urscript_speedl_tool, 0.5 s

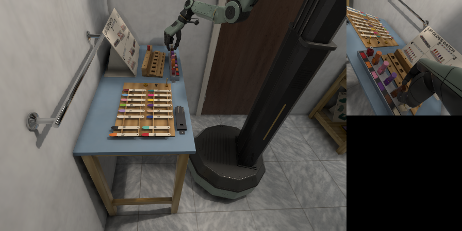R 27 553 1209, 0 100 1, -89 0 -45, 11, tips 19 35 149, 21 78 150, 8 53 89, -13 48 80. Base. Camera 1415, 4 69 72, 100 -6 0

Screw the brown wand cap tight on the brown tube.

speedl(in_tool([0.002, 0.002, 0.000, 0.00, -0.01, -1.37]), a=5)
rq_move(229)
set_thumb([0.000, 0.000, 0.000])
set_index([0.000, 0.000, 0.000])
set_middle([0.000, 0.000, 0.000])
set_ring([0.000, 0.000, 0.000])
set_base([0.000, 0.000, 0.000])
